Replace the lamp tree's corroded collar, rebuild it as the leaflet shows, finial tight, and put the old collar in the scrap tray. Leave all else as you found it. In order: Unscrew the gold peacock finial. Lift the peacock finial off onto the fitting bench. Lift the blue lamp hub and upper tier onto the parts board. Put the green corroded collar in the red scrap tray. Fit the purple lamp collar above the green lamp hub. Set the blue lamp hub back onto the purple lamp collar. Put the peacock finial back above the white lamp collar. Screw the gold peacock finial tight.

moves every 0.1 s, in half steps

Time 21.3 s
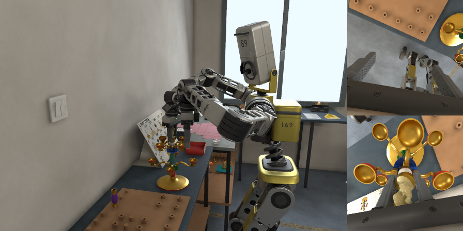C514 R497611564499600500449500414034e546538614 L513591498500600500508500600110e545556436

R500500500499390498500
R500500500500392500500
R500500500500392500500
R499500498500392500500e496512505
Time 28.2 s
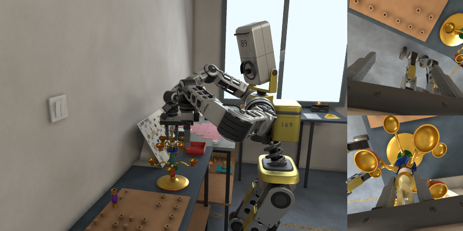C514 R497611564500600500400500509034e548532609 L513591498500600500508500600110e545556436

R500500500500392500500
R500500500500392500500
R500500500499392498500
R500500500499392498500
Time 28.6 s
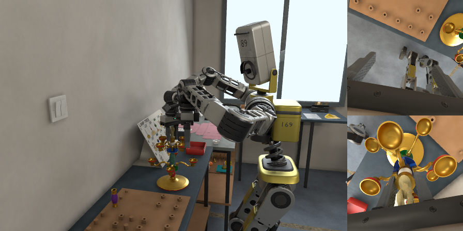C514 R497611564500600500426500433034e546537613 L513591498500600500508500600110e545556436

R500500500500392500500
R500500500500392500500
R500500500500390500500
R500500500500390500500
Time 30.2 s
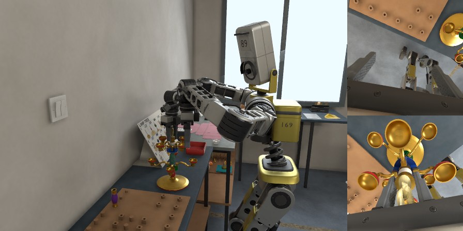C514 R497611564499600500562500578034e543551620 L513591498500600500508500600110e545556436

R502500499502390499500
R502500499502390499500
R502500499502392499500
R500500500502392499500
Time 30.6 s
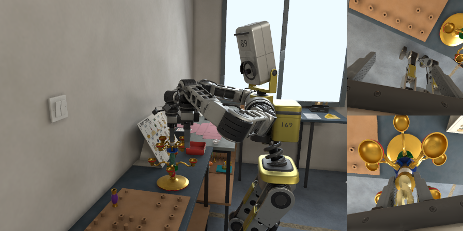C514 R497611564499600500484500599034e542554621 L513591498500600500508500600110e545556436

R500500500502398499500e499504498
R500500500502436499500
hold
hold
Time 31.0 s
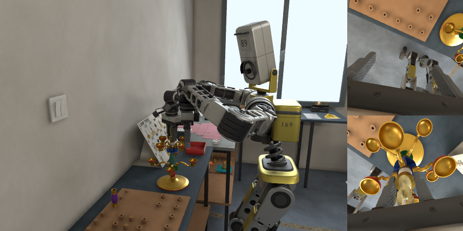C514 R497611564500600500440500580034e542555621 L513591498500600500508500600110e545556436

hold
R500500500502500499514
hold
hold
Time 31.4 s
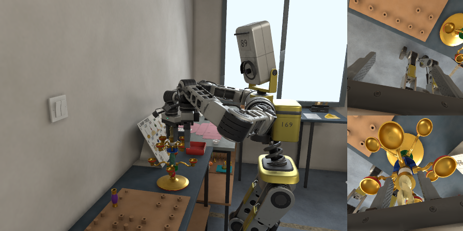C514 R497611564500600500440500580048e542555621 L513591498500600500508500600110e545556436

hold
R500500500500524500500
R500500500501568502500
R500500500501598502500
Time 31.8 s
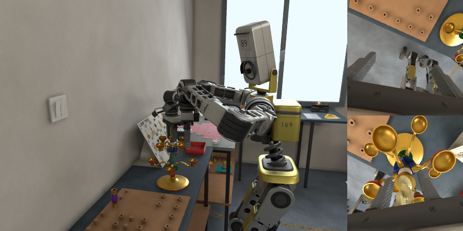C514 R497611564500600501461499592048e542554620 L513591498500600500508500600110e545556436

R500500500498608501500
R500500500498610501500e503488500
R500500500500608500500
R502498499500608500500
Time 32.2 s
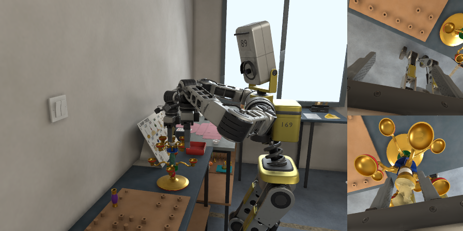C514 R497611564500600500540500591048e542552620 L513591498500600500508500600110e545556436

R500500500500608500500
R498500501500608500500e505482497
R500500500500610500500
R500500500500610500500
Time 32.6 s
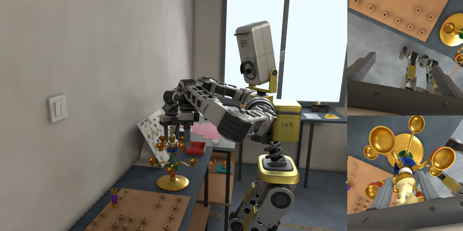C514 R497611564500600500595500532048e543549619 L513591498500600500508500600110e545556436

R500500500500608500500
R500500500500608500500
R500500500501608502500
R500498500501608502500
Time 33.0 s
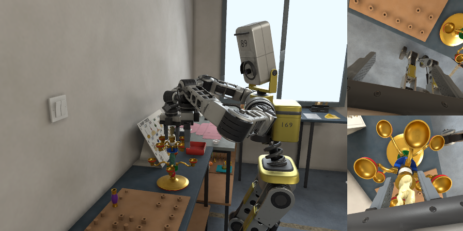C514 R497611564500600500588500452048e544546618 L513591498500600500508500600110e545556436

R500500500500608500500
R502500499500608500500e506478491
R500500500501608502500
R500500500501610502500
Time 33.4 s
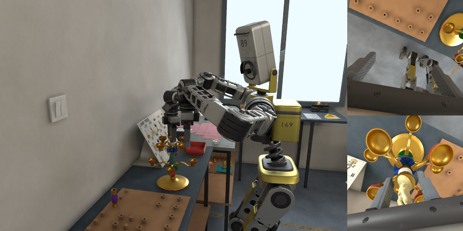C514 R497611564500600500524500403048e545542616 L513591498500600500508500600110e545556436

R500500500500610500500
R500500500498608501500
R500500500500608500500
R500500500500608500500
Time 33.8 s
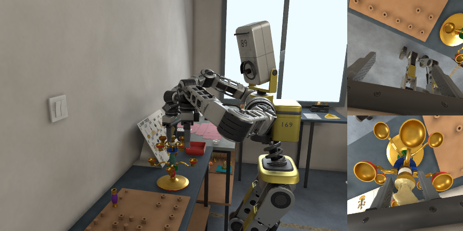C514 R497611564500600500453500412048e546539615 L513591498500600500508500600110e545556436

R500498500500608500500e510476483
R500500500500608500500
R500500500500608500500
R500500500500608500500
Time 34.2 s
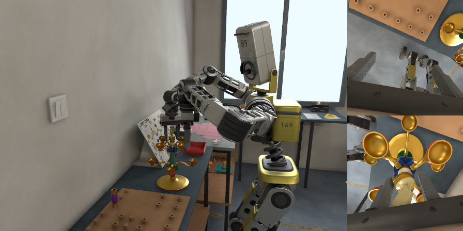C514 R497611564500600500401500485048e548534611 L513591498500600500508500600110e545556436

R500500500500608500500
R500498500500584500500
R500498500500540500500
hold
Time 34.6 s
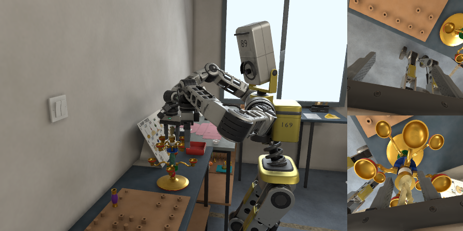C514 R497611564500600500409500541048e549531608 L513591498500600500508500600110e545556436

hold
R500500500500500500460
R500500500500500500460
R500500500500500500465
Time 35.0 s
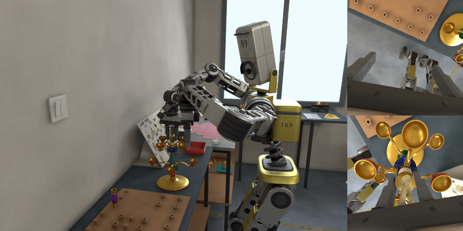C514 R497611564500600500409500542034e549531608 L513591498500600500508500600110e545556436

hold
R500500500500492500500
R500500500500454500500
R500500500500412500500
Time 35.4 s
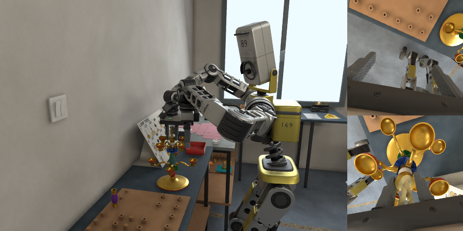C514 R497611564500600500402500519034e549532609 L513591498500600500508500600110e545556436

R500500500500394500500
R500500500500392500500
R500500500500392500500
R500500500500392500500
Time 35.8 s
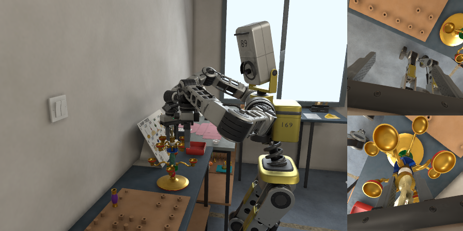C514 R497611564500600500419500441034e547536613 L513591498500600500508500600110e545556436

R500500500500392500500
R500500500500392500500e494514509
R500500500500390500500
R500500500500390500500
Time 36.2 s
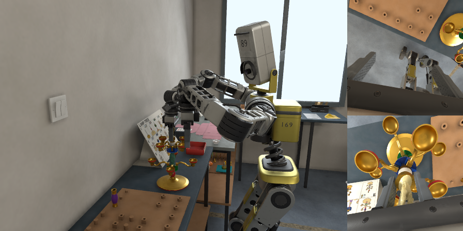C514 R497611564500600500489500401034e545540616 L513591498500600500508500600110e545556436

R500500500500392500500
R499500498500392500500
R499500498500392500500
R499500498500392500500
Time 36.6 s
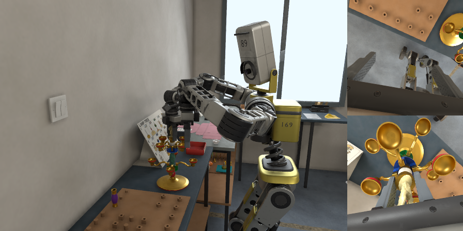C514 R497610564500600500565500424034e544544618 L513591498500600500508500600110e545556436

R499500498500390500500
R499500498500390500500e497510502
R499500498500392500500
R499502498500392500500
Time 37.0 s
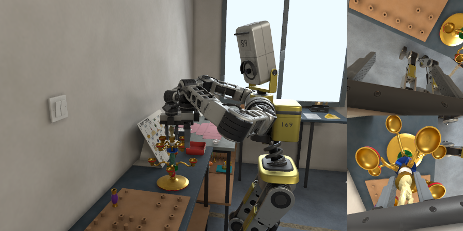C514 R497610564500600500600500497034e543547619 L513591498500600500508500600110e545556436

R499502498500390500500
R499500498500390500500
R499500498500392500500
R502500499500392500500
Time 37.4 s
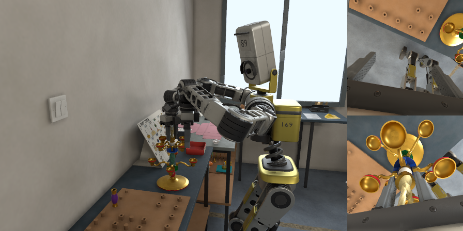C514 R497610564500600500570500571034e543551620 L513591498500600500508500600110e545556436

R502500499500392500500
R502500499502390499500
R502500499502390499500e500506500
R500500500500392500500
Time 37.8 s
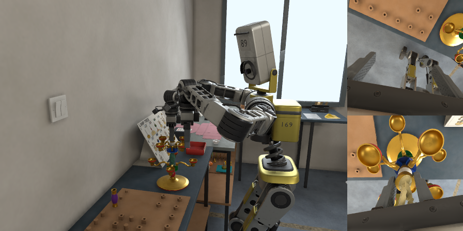C514 R497610564500600500495500600034e542553621 L513591498500600500508500600110e545556436

R500500500500392500500
R500500500502398499500
R500502500500436500500
R500502500500478500500
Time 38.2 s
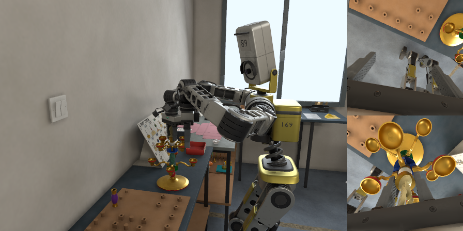C514 R497610564500600500440500580034e542555621 L513591498500600500508500600110e545556436

hold
hold
R500502500500500500514
hold
hold
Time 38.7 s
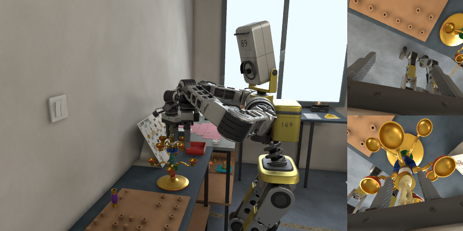C514 R497611564500600500440500580048e542555621 L513591498500600500508500600110e545556436

hold
R500498500500524500500
R500498500500564500500
R500500500500592500500e501484494
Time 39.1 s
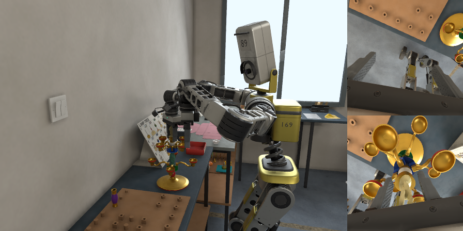C514 R497610564500600500451500587048e542555621 L513591498500600500508500600110e545556436

R500500500500602500500
R500500500500602500500
R500500500500602500500
R500500500500602500500
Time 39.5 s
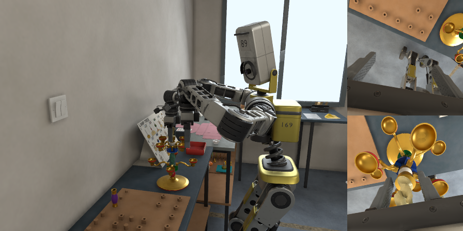C514 R497611564500600500525500597048e543552620 L513591498500600500508500600110e545556436

R500500500500602500500
R500500500500602500500
R500500500500602500500
R500500500500600500500
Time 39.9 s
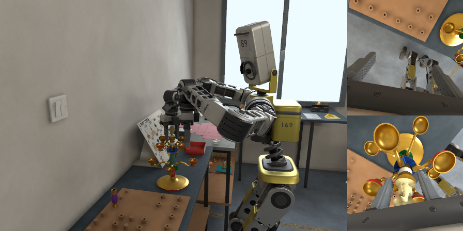C514 R497610564500600500590500543048e543550620 L513591498500600500508500600110e545556436

R500500500500600500500
R500500500501602502500e505482497
R500500500501602502500
R502500499500602500500
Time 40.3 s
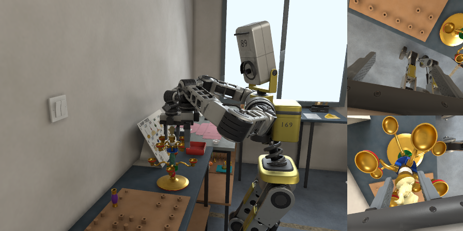C514 R497611564500600500595500467048e544547619 L513591498500600500508500600110e545556436

R500500500500602500500
R500498500500602500500e505482494
R500500500500602500500
R500500500500600500500
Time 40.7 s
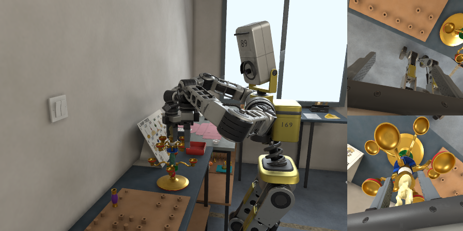C514 R497610564500600500544500410048e544544617 L513591498500600500508500600110e545556436

R500500500500600500500
R500500500501602502500
R500500500501602502500e506478488
R500500500500602500500
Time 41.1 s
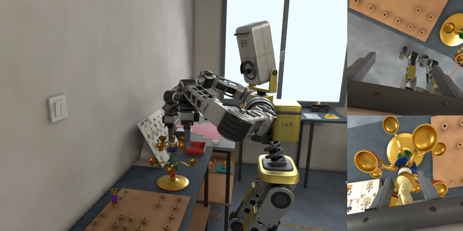C514 R497611564500600501469500405048e545540615 L513591498500600500508500600110e545556436

R500498500500602500500
R500500500500602500500
R500500500500602500500
R500500500500600500500
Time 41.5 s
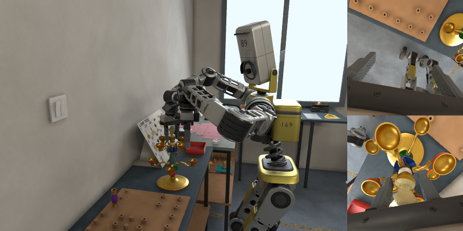C514 R497610564500600500411500454048e547536613 L513591498500600500508500600110e545556436

R500500500500600500500e511476480
R500500500500578500500
R500498500500538500500
hold
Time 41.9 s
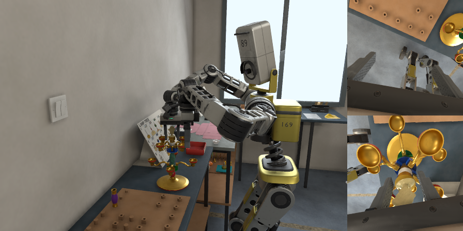C514 R497610564500600500400500507048e548533610 L513591498500600500508500600110e545556436

hold
hold
R500502500500500500460
R500502500500500500460
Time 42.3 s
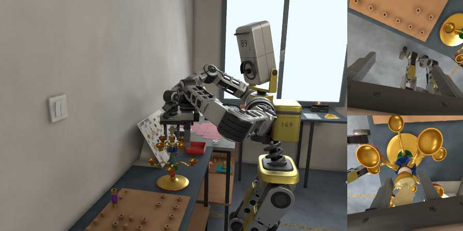C514 R497610564500600500400500507036e548533610 L513591498500600500508500600110e545556436

R500500500500500500460
R500500500500500500490
R500500500501476502490
R500500500500434500490
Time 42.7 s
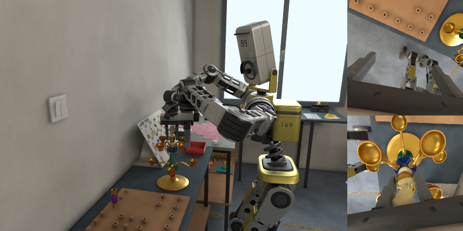C514 R497610564500600500400500500035e548533610 L513591498500600500508500600110e545556436

R500500500500408500500
R500500500500400500500
R500500500500398500500
R500500500500398500500
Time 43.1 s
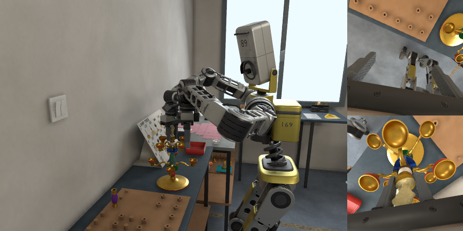C514 R497610564500600501433500426035e546537614 L513591498500600500508500600110e545556436

R500500500500398500500
R500500500499398498500
R500500500499398498500
R500500500500398500500
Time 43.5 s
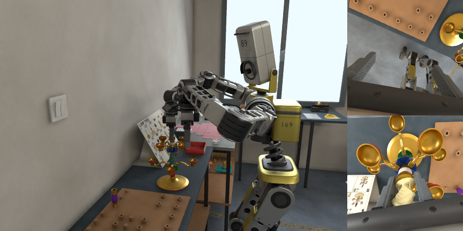C514 R497610564500600500504500400035e545541616 L513591498500600500508500600110e545556436

R500500500500398500500
R500500500500400500500
R500500500500400500500
R500500500500398500500e497510502
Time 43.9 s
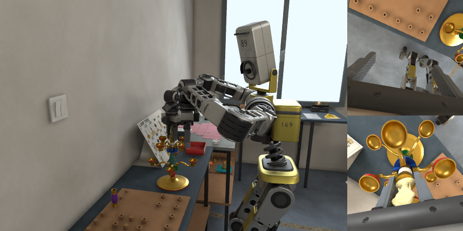C514 R497610564500600500572500431035e544545618 L513591498500600500508500600110e545556436

R500500500499398498500
R500500500500398500500
R500500500502398499500
R500500500502398499500
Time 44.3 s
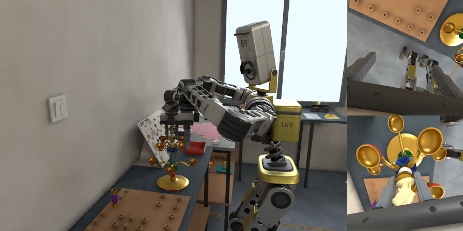C514 R497610564499600500600501492035e543548619 L513591498500600500508500600110e545556436

R500500500499398498500
R500500500499398498500
R500500500502398499500
R500500500502398499500e499504498
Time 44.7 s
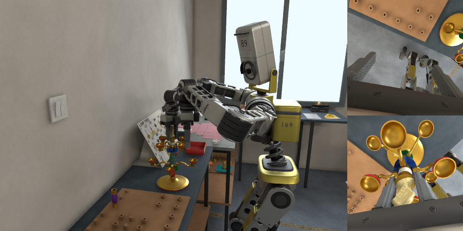C514 R497610564499600500577501564035e543551620 L513591498500600500508500600110e545556436

R500500500502398499500
R500500500502398499500
R500500500502398499500
R500500500502398499500
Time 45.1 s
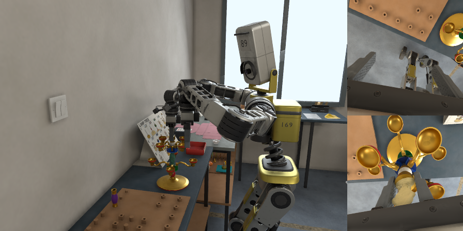C514 R497610564500600500500500600035e542553621 L513591498500600500508500600110e545556436

R500500500502398499500
R502500499500398500500
R502498499500422500500
R500494500500462500500
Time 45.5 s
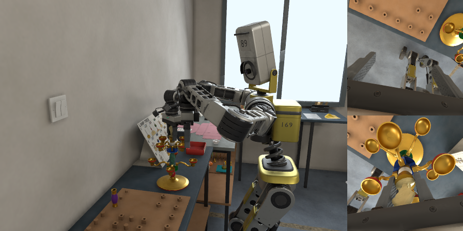C514 R497610564500600500443500582035e542555621 L513591498500600500508500600110e545556436

R499492498
hold
hold
hold
R501484502
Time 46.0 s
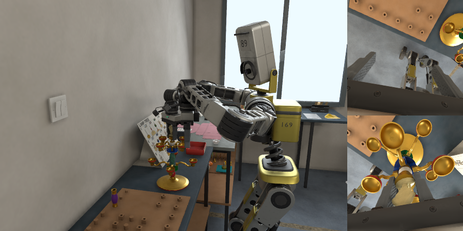C514 R497609564500600500440500580035e542555621 L513591498500600500508500600110e545556436

R502468503
R506458515500506500500
R510458532500512500500 L500500503
R521474561500522500500 L500502514
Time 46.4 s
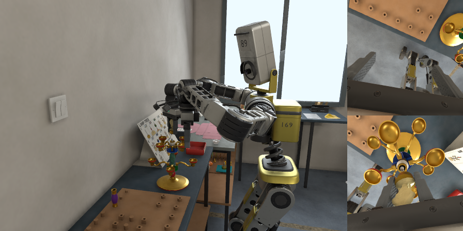C514 R499601568499600500443500582035e544551624 L513591498500600500508500600110e544556436

R531496586502530499500e532488580 L499504530e483484514
R535510595500534497500e539494587 L497506551
R534518591499536498500 L495506567
R530528581500536500500 L496510581
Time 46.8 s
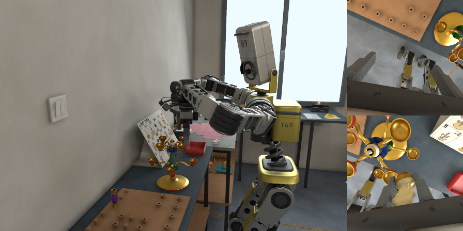C514 R506602587500600500465500594035e552550643 L513592508500600500508500600110e538552442

R526536572500536500500 L494510592
R522544563502534499500 L493512598
R519550552502534499500 L494512599e447474581
R516556545500536500500 L495512598e454478584
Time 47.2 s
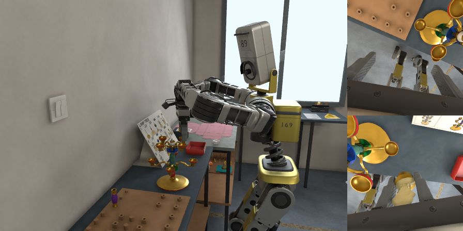C514 R511612601500600501492499600035e559554654 L512594529500600499508501600110e525546459

R514560541500536500500 L494510597e459484587
R514564541500534500500 L493510598e464490588
R514566541500534500500 L493512595e471492588
R516566540500534500500 L495510584
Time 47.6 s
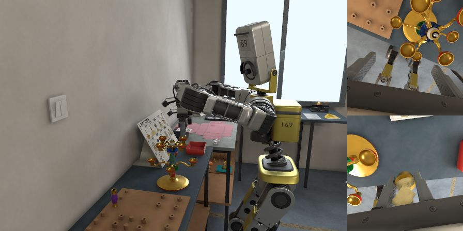C514 R514626610500600500519500598035e565560661 L511597551500600499508501600110e517543479

R515564539500534500500 L495508569
R512564535500534500500 L497506551
R513566532500534500500 L498504533
R511570529500532500500 L499502516
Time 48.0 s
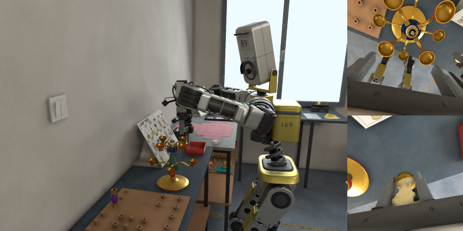C514 R517641618500600500544500590035e569567665 L510598563500600499508501600110e515544491

R510576525501528502500e505526504
R506578515501524502500
R502572506500518500500
R500554500500512500500
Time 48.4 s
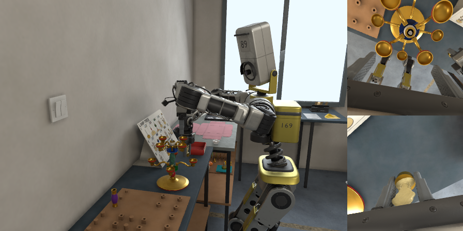C514 R519656622500600500559500581035e569574664 L510598563500600500508500600110e515544492

R500534500500508500500
R500516500
hold
hold
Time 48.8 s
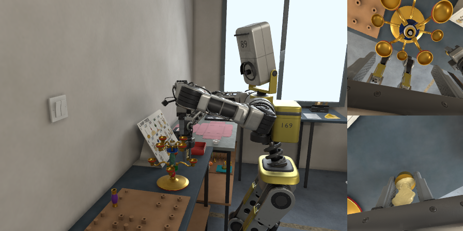C514 R519663622501600500563499578035e568577664 L510598563500600500508500600110e515544491

hold
hold
R500508500 L488508501502500499460
R499518498500500503500 L477518502502500499460
R499524498 L462532502500500500470e493512507
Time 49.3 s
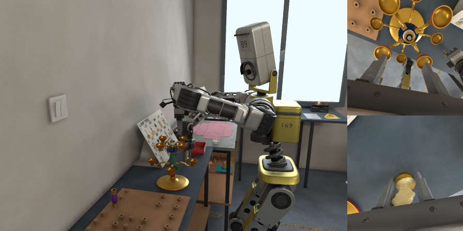C514 R519666622499600500563500578035e568578663 L506601563500600500508500600062e515546491

R500524500 L455540505
R500524500 L459544504
R502520499 L468546503
R502510499 L480546502
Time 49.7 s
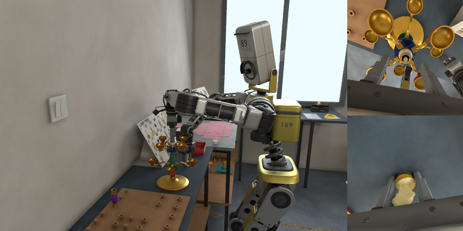C514 R519670622499600500563500578035e567580662 L498611564500600500508500600062e513550494

R500504500 L491544501
L496542501
L497542500
L500538500
